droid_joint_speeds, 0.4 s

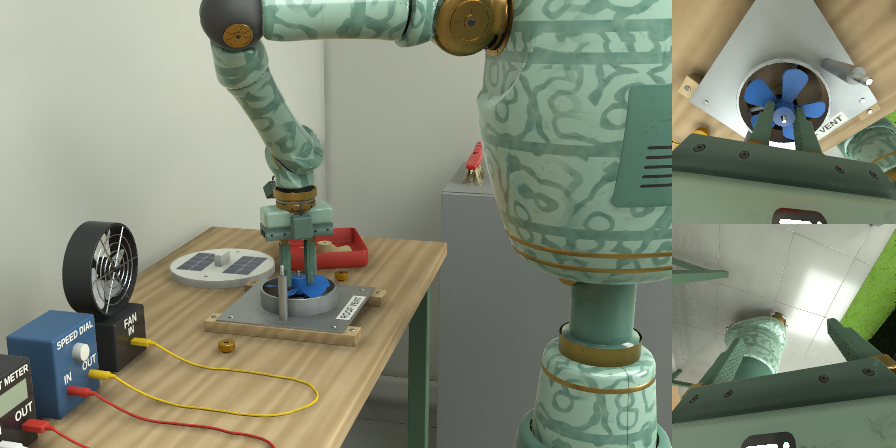R joints 7 -2 12 94 135 122 126, 372 -294 -9, 0 0 -100, 0 -100 0, 110. L joints 14 95 -67 122 71 -50 -122, 197 445 68, 0 -1 -100, 3 -100 1, 26. Torso joints 473. Base. Camera -1179 735 545, 93 -24 -27, -25 -97 -1

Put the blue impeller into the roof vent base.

[0.00, 0.00, 0.00, 0.00, 0.00, 0.00, 0.00, 0.00, 0.00, -0.02, 0.00, -0.02, 0.01, 0.00, -0.02, 0.62, 0.000, 0.000, 0.000, 0.000]
